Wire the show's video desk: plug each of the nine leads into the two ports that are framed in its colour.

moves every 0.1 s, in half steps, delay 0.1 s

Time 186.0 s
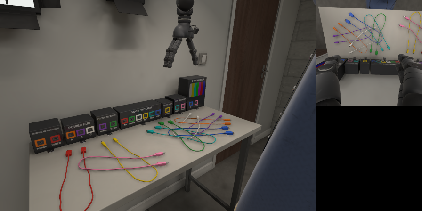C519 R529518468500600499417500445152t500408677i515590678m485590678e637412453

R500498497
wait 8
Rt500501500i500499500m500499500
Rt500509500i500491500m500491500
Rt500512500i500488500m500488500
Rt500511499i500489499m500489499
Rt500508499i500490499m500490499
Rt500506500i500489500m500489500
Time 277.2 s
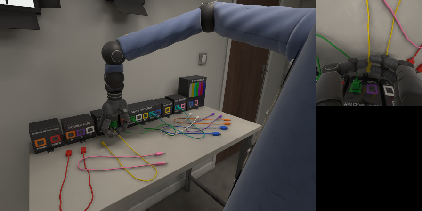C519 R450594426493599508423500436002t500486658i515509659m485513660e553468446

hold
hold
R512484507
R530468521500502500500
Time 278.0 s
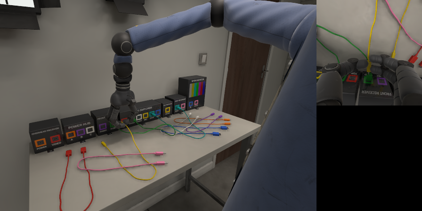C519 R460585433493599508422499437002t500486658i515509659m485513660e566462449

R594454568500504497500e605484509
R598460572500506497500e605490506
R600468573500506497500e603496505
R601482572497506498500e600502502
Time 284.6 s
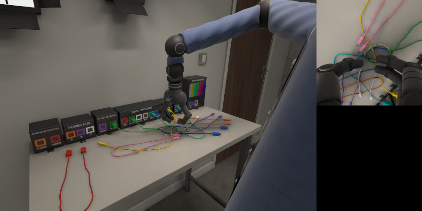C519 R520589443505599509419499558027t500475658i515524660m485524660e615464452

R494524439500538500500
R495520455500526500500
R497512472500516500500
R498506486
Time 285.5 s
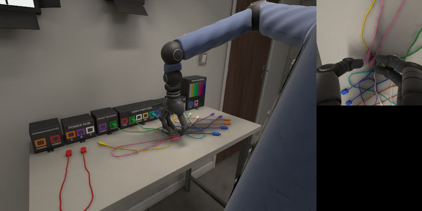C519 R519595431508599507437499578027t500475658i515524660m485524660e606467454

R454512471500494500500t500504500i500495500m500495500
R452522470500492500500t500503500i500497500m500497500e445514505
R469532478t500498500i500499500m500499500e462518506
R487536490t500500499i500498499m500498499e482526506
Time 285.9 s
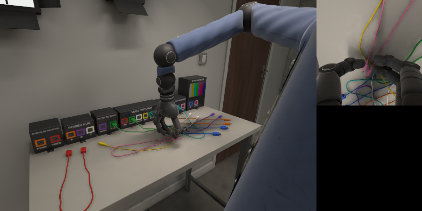C519 R511598426508599507434500575017t500479658i515519660m485519660e595468454

R500532497t500502500i500499500m500499500e499528507
R501522498t500502500i500499500m500499500e499520504
R500510497t500504499i500497499m500497499
Rt500501500i500500501m500499500
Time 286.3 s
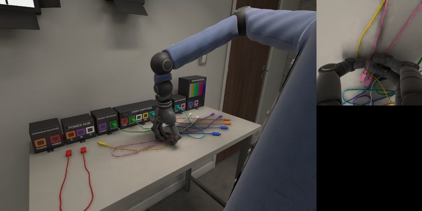C519 R509605425508599507433501574015t500480658i515517659m485517660e592472455

Rt500502500i500499500m500498500
Rt500503499i500498500m500497499
Rt500505498i500497499m500496498
R500502497i500497500
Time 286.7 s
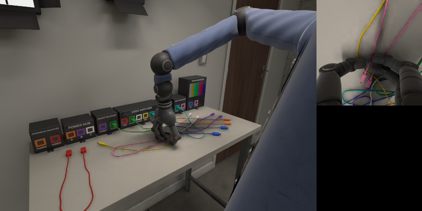C519 R509605425508599507433500574011t500482657i515516659m485515659e592472455

Rt500503500i500497500
Rt500502500m500498500
Rt500502500i500498500m500498500
Rt500502500i500498500m500497500
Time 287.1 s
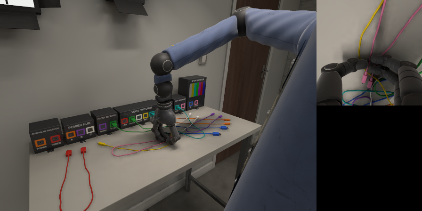C519 R509605425508599507433500574004t500486656i515512658m485512658e592473455

Rt500503500i500498500
Ri500498500m500498500
Rt500502500i500497500m500498500
Rt500502500m500498500
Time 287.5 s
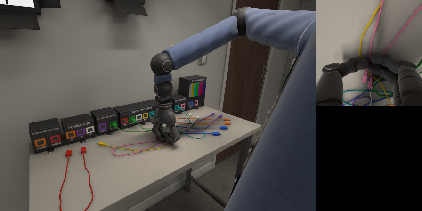C519 R509605425508599507433500574000t500489656i515511657m485510658e592473455

Rt500502500m500498500
Rt500502500i500498500m500498500
Rt500502500
Ri500497500m500498500
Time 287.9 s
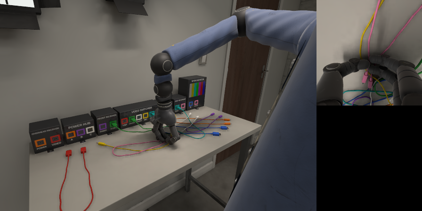C519 R509605425508599507433500574000t500490656i515509658m485508658e592473455

Rt500503500
Rm500498500
Rt500503499m500497499
Rt500503499i500497499
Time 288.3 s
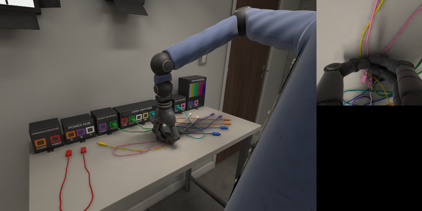C519 R509605425508599507433500574000t500490657i515508658m485508658e592473455

hold
R500500497
R500486497
R501472496500498500500m500497499
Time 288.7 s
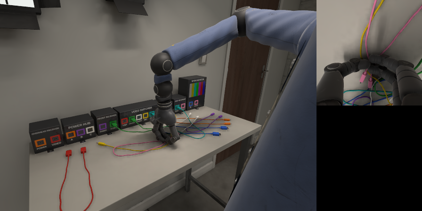C519 R509605425508599507433500574000t500491657i515508658m485507658e592473455

R499466482500492500500t500503499i500497499
R500470462500486500500
R496480444500478500500i500496499m500497499e481484495
R495490432500474500500
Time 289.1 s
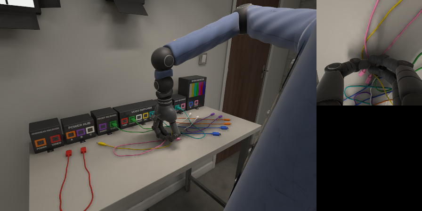C519 R509600422507600507429500571000t500491657i515508659m485507659e592469454

R496496428500472500500t500504499
R497498426500472500500t500504498m500496498
R498498428498472499500i500496498
R497498426498472499500e457496494
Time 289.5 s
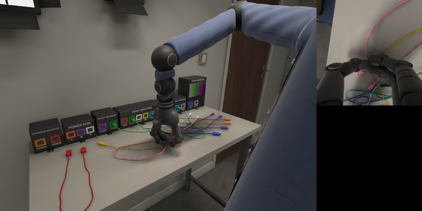C519 R508599408505599509417500555000t500492657i515507659m485507659e585467453

R497498426500472500500e453494491
R496498428500470500500
R496502434500472500500
R498510440498478499500
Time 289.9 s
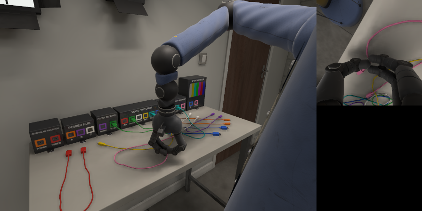C519 R508599393504599510407500536000t500492657i515507659m485506659e573466451

R498520460498486499500
R498528483
R500520497t500501499i500499499m500499499
Rt500495500i500504500m500505500
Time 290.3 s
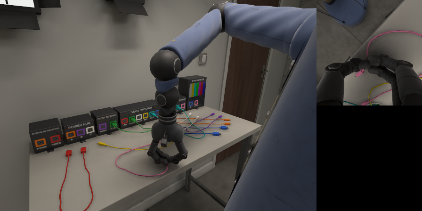C519 R507603385503599510403501526000t500492657i515507659m485506659e565469451

Rt500491501i500509501m500510501
Rt500491501i500509501
hold
hold
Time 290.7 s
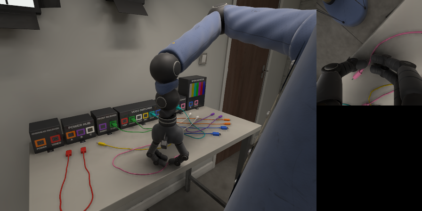C519 R507604385503600509403500526008t500484658i515514660m485514660e565470451

hold
R500496497t500498500i500503500m500503500
R500478497i500504500
R502458501t500497500m500503500e524464496
